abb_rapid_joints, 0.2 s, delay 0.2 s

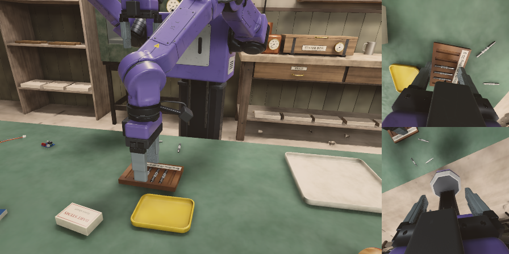R joints 139 30 75 113 100 103 -136, 356 -48 1036, 0 0 -100, 0 -100 0, 94. L joints 120 -11 11 66 12 -63 -46, 604 101 792, 0 0 -100, -99 -16 0, 66. Torso joints 644. Camera 1007 351 1096, -86 -31 -40, -35 94 3
T_ROB_R: MoveAbsJ [138.7,30.1,74.7,113.4,100.3,102.7,-136.5], vmax, fine, tool0;
T_ROB_R: g_MoveTo 94.0;
T_ROB_L: MoveAbsJ [120.1,-11.0,10.7,66.0,12.4,-62.8,-46.3], vmax, fine, tool0;
T_ROB_L: g_MoveTo 66.1;
Set_torso [643.6];

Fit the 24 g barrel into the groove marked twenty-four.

T_ROB_L: MoveAbsJ [134.4,-10.7,12.7,87.2,12.0,-53.7,-45.5], vmax, fine, tool0;
